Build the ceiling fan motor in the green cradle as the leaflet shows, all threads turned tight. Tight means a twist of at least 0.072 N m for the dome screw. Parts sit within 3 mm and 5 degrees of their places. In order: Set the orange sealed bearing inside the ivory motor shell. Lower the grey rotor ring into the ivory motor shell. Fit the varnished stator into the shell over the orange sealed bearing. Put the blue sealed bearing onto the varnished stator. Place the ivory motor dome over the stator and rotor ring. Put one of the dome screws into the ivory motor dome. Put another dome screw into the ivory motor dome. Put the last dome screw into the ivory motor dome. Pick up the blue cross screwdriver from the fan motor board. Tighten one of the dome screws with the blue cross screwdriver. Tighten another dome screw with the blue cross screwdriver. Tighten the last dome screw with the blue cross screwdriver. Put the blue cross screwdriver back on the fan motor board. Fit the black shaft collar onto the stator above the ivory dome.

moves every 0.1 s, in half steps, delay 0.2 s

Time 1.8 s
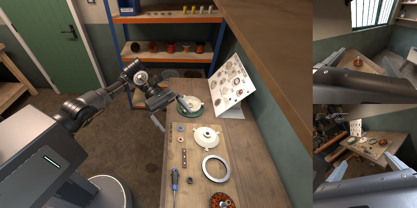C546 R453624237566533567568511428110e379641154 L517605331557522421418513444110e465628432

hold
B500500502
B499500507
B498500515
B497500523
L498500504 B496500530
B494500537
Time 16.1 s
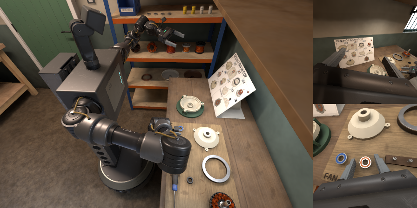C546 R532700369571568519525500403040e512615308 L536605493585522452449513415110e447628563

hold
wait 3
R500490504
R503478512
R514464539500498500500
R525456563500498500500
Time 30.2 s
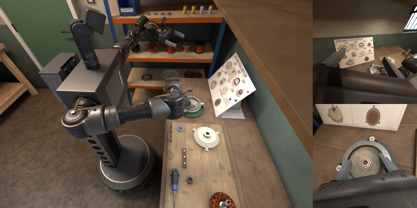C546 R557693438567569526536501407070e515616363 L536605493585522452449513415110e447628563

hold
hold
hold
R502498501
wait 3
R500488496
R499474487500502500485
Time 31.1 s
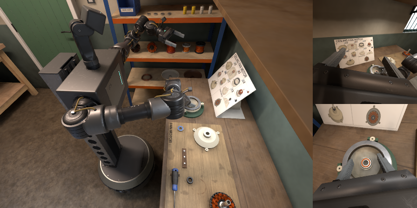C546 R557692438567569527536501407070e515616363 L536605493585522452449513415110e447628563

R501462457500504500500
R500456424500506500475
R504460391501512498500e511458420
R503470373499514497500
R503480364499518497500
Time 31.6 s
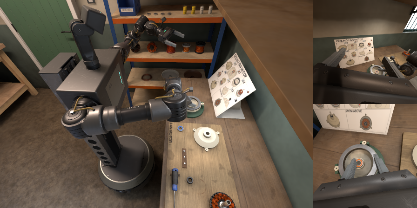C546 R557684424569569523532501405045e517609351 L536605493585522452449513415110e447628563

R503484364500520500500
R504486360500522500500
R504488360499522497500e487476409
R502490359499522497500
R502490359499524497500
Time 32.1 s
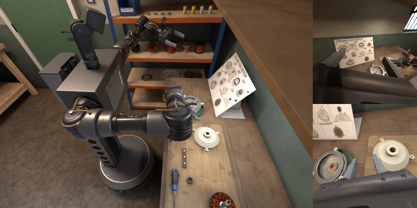C546 R558679389573568511515500401045e516603327 L536605493585522452449513415110e446628563

R503492357499526497500
R502492359499524497500
R502492361499524497500e462492407
R502494361498524499500e457490409
R501494363498524499500e449494408
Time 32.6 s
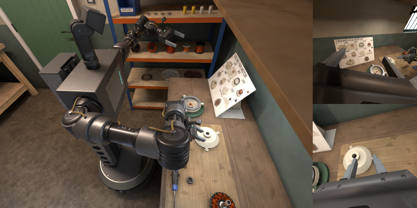C546 R558677353575566496494500400045e508601302 L536605493585522452449513415110e447628563

R501494363499522497500e441502405
R501496363499522497500e432508405
R501494363499520497500e423512406
R501494367501518498500e418510412
R501494372501516498500
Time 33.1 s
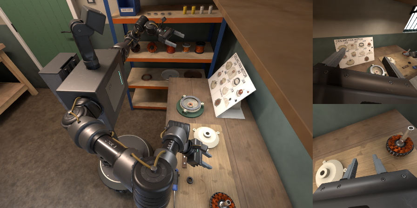C546 R559676317574565480475500403045e492602277 L536605493585522452449513415110e446628563

R500494389499512497500
R500494409499510497500
R500496435
R500496454500504500500
R500498474
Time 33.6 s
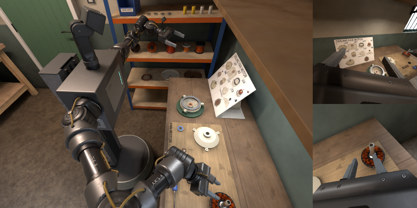C546 R559674291572563473465500406045e474605262 L536605493585522452449513415110e447628563

R499498487500502500500
R501500494
hold
R500500500
hold
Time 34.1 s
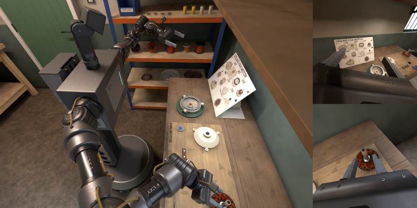C546 R559674287572564472463500407045e472606260 L536605493585522452449513415110e447628563

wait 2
R511504496
R521508492
R530516487
R535520485e512508507
R532522486e514508508
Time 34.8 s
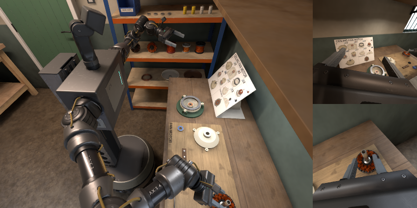C546 R563676285572564472463500407045e473607261 L536605493585522452449513415110e447628563

R526518490e510510507
R516518494e509510504
R508512497
R501508498
hold
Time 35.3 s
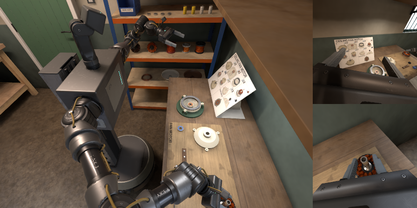C546 R569681283572564472463500407045e476609262 L536605493585522452449513415110e447628563

hold
R500500500500500500460
R500500500500500500460
R500500500500500500460
R500500500500500500469
hold
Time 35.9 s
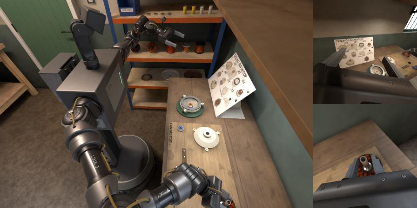C546 R569681283572564472463500407024e476609262 L536605493585522452449513415110e447628563

hold
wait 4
R500486500
R500472504
R499448523
R497430551499496497500
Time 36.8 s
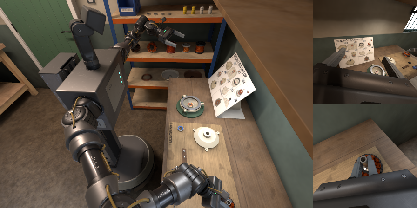C546 R569680283571565472463500407017e476608262 L536605493585522452449513415110e446628563

R494436589502492496500
R493444611500488496500e546464540
R493460621499486497500e557464553
R493466621499486497500e561466561
R492474623501484498500e559472565
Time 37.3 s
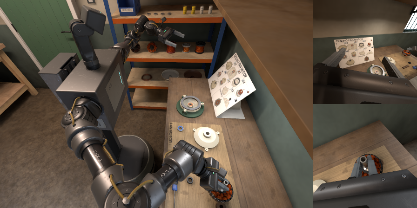C546 R567668303573564477470499405017e484600270 L536605493585522452449513415110e446628563

R492476623502482496500e556474568
R491478627501482498500
R490480622499482497500
R490484622499480497500
R490486622501480498500
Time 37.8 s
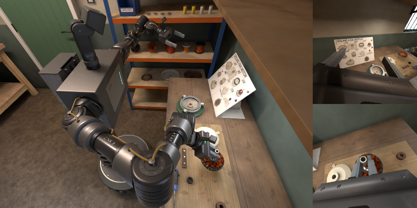C546 R565664335576564488485500401017e499594289 L536605493585522452449513415110e447628563

R489488622501480498500e539486580
R488488623501480498500e537486586
R489490622499480497500e532490586
R489490622500480500500e527492584
R489492622500480500500e523496582
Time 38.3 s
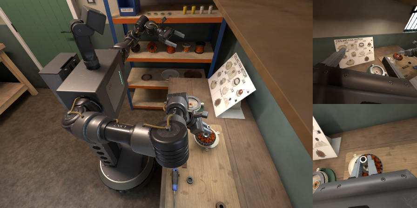C546 R563663366577564502503500400017e509592310 L536605493585522452449513415110e447628563

R489492620501480498500e520500580
R487494621501480498500e516502583
R487496621501480498500e513506584
R487498621500482500500e509506585
R488502619500484500500e506512586
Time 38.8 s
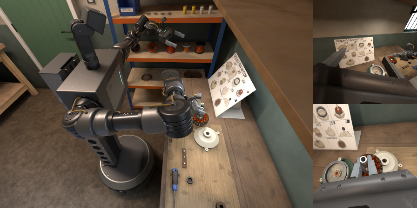C546 R561663398576564516520500402017e514593332 L536605493585522452449513415110e447628563

R488504619501484498500e503516589
R487506614501486498500e498516584
R488510608501488498500e495518583
R489514596501490498500e493520576
R491520570500492500500e495524557
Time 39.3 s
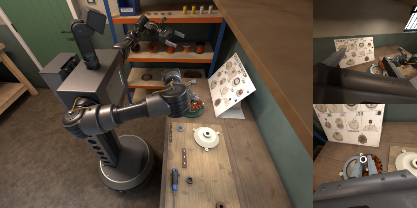C546 R559666429573564525533500405017e515597354 L536605493585522452449513415110e447628563

R493524541e496522533
R495520515e498516519
R497510501e500508504
R498502495501500498500e503506499
R497494497e501498498
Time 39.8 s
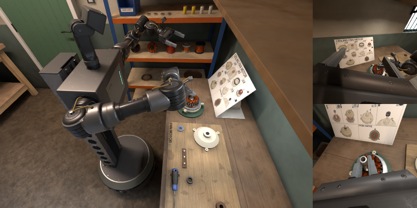C546 R558673440572564528536500407017e514603363 L536605493585522452449513415110e447628563

Re500494500
hold
hold
hold
hold
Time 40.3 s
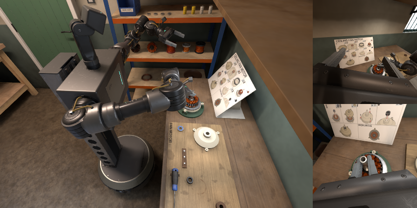C546 R558673439572564528536500407017e514603363 L536605493585522452449513415110e447628563

hold
hold
R496492498
hold
R496492498
R496492498
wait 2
R496496498
R496500498
R496504498
R498506499
R496506498
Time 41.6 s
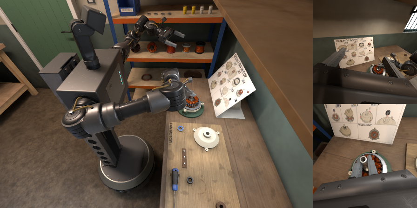C546 R558674439572564528536500407017e514603363 L536605493585522452449513415110e447628563

R496506498
R496506498
R496506498
R496504498
R496504498
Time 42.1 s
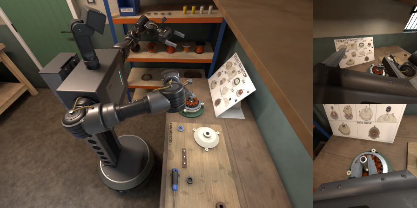C546 R558677439572564528536500407017e514606363 L536605493585522452449513415110e447628563

R496504498
R496506498
R496504498
hold
hold
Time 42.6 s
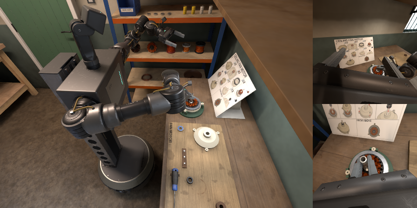C546 R558680439572563528536500407017e514608363 L536605493585522452449513415110e447628563

R496494498
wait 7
R498498499500500500534
hold
hold
hold
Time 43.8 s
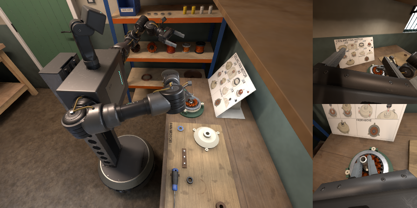C546 R558679439572564528536500407025e514608363 L536605493585522452449513415110e447628563

hold
hold
hold
hold
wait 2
R500502500
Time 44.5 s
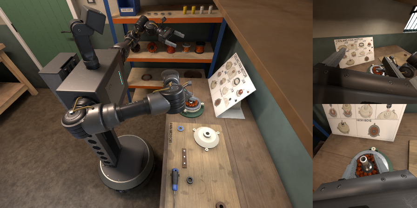C546 R558680439572564528536500407051e514608363 L536605493585522452449513415110e446628563

hold
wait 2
R491494496
R476490490
R455482474
R439478454500500500509
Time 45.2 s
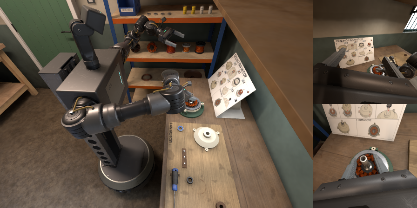C546 R557679439572564528536500407051e514607363 L536605493585522452449513415110e447628563

R437492429499498502500
R443512410
R452530399498498504500e508490442
R458540392e503480443
R462542392497498503500e502492431
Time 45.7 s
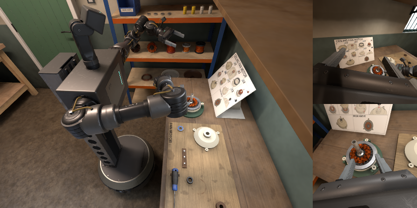C546 R542678423571564529537500407060e516604351 L535605493585522452449513415110e446628563

R465542395497498503500e502516420
R469540406498498504500e503532414
R473538416498498504500e497546407
R480528435e495544417
R486520452
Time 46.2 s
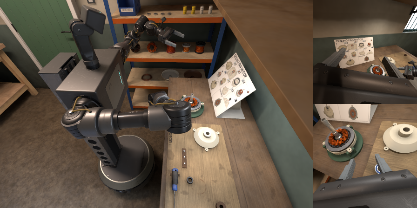C546 R533689397569566530540500408060e517609331 L536605493585522452449513415110e446628563

R490510472
R493506486
hold
hold
hold
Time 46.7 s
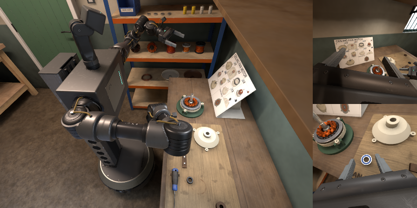C546 R530692388568567530540500408060e515614322 L536605493585522452449513415110e446628563

R507510503
R515520506
R519528506
R519528506
R511524505
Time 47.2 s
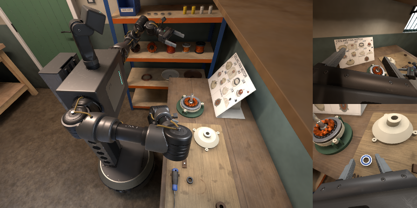C546 R532696389568567529540500408060e514620317 L536605493585522452449513415110e446628563

R506516502
R502508501
hold
hold
R499500502500500500460
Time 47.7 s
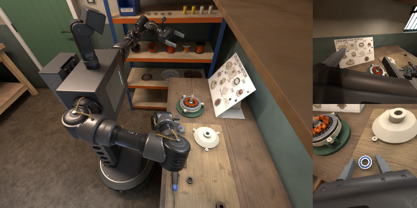C546 R534700390568567529540500408060e513625313 L536605493585522452449513415110e447628563

R499500502500500500460
R500500500500500500460
R501500498500500500460
R498500499500500500490
R500500500500500500490
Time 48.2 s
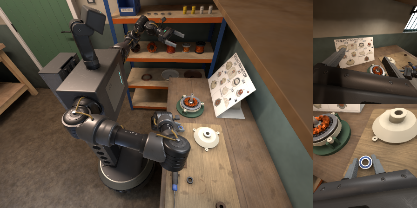C546 R534700390568567529540500408039e513625313 L536605493585522452449513415110e447628563

R500500500500500500490
hold
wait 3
R501490503
R501478507
R509456519
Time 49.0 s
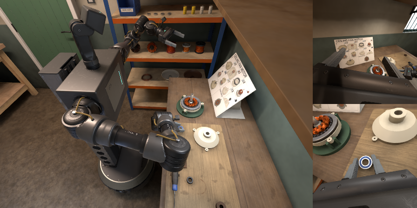C546 R534700390568567529540500408039e513625314 L536605493585522452449513415110e447628563

R516440533
R524430550499500502500
R529426563e512422573
R534428572e507428575
R536432577e501440568
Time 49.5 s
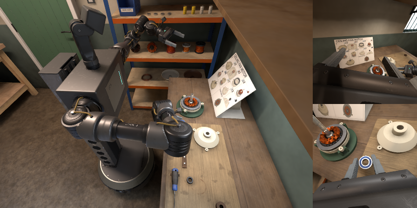C546 R538686398568567530540500408039e516609328 L536605493585522452449513415110e447628563

R536438579
R537442581
R539446587
R540452587
R539464585
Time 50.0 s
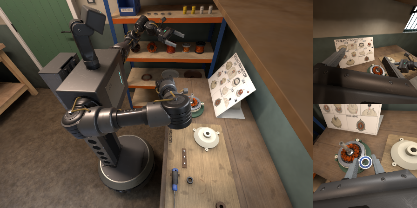C546 R548670418567568529540500408039e516598345 L536605493585522452449513415110e447628563

R536480577
R528498560
R516512538
R508518517
R503514503
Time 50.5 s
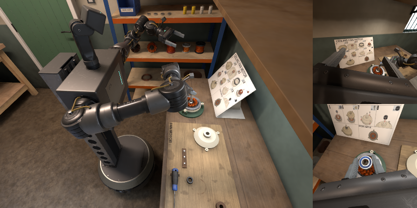C546 R556665438567568529540500408039e514598359 L536605493585522452449513415110e447628563

R501508498
hold
R500500500
hold
hold
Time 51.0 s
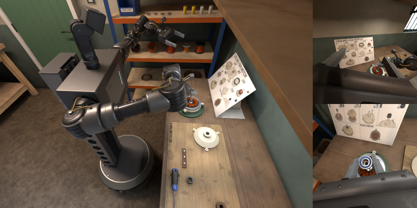C546 R557667439568568530540500408039e514600360 L536605493585522452449513415110e447628563

hold
R498502499
R498504499
R500508500
R501508498
R499508497
R498508499
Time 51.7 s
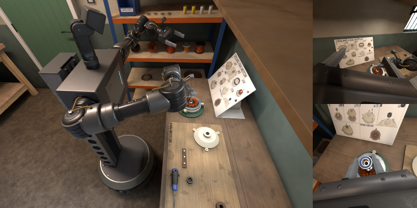C546 R557669439568568530540500408039e514601360 L536605493585522452449513415110e446628563

R500506500
R500502500
hold
hold
R500514500
R500530500
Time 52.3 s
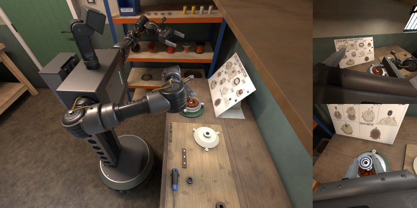C546 R557670439568568530540500408039e515602360 L536605493585522452449513415110e447628563

R498544499e502524505
R498548499
R498546499
R500540500
R501530498
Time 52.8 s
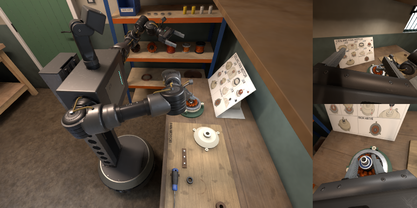C546 R557681439568568529540500408039e515608361 L536605493585522452449513415110e447628563

R499522497
R498514499
R500510500
hold
hold
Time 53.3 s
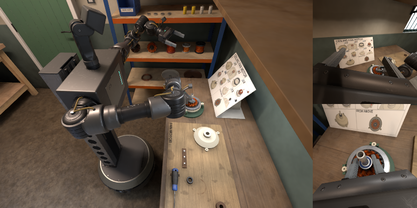C546 R557686439568568530540500408039e515612361 L536605493585522452449513415110e447628563

hold
R498500499500500500513
hold
hold
hold
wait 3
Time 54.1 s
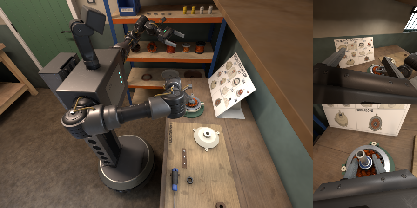C546 R557687439568568530540500408052e515612361 L536605493585522452449513415110e447628563

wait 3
R492490494
R481478488500500500505
R472464470500498500500
R468458449500496500514
R485468419501492498500
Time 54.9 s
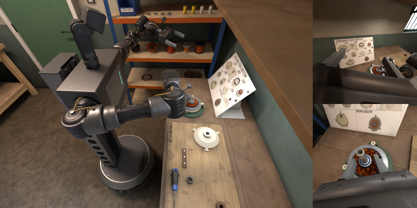C546 R554682436567567530541500409057e516609358 L536605493585522452449513415110e447628563

R506484396501488498500
R522502383501486498500e498498349
R530508380501482498500e487504339
R531512385503480499500
R532512385503480499500
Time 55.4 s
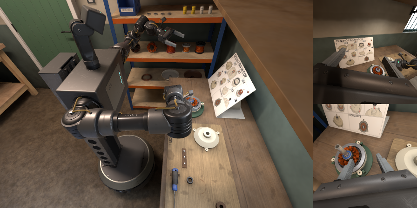C546 R555679411565566537550500414066e516606326 L536605493585522452449513415110e447628563

R534516386501480498500
R537516390502482496500
R532514401503484497500e454516406
R528514412503488499500e458510427
R522508435501492498500
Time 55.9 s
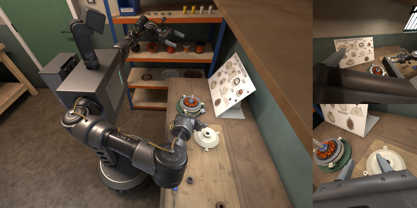C546 R564683382559564549564500423066e504612293 L536605493585522452449513415110e446628563

R516506453500494500500
R511502470
R505502485
hold
hold
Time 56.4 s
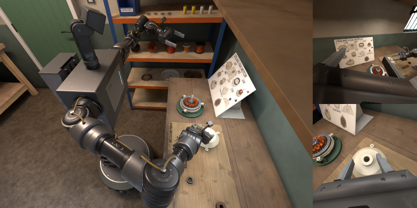C546 R567684371557564552567500426066e499613285 L536605493585522452449513415110e447628563

hold
R507508505
R511518509
R514528513
R514532513
R511526509
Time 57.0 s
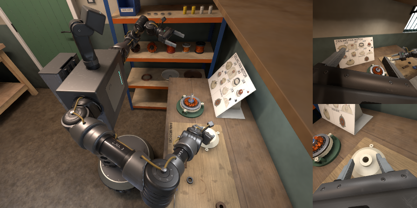C546 R569687372557564552567500426066e501616287 L536605493585522452449513415110e447628563

R507516505
R501508503
hold
hold
R500500500500500500460
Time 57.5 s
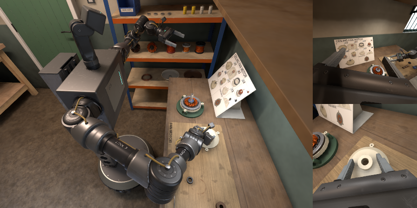C546 R571692374557564552567500426066e502619290 L536605493585522452449513415110e447628563

R500500500500500500460
R500500500500500500460
R498500499500500500460
R498500499500500500460
R500500500500500500490
R500500500500500500490
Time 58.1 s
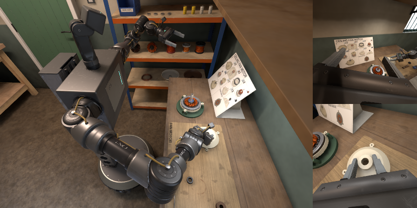C546 R571692374557564552567500426043e502619290 L536605493585522452449513415110e447628563

R500500500500500500490
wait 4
R500488500
R498474506500502500500
R498446521501504498500
R493426536501508498500e515448522
R488414554500510500500
R484416567500514500500
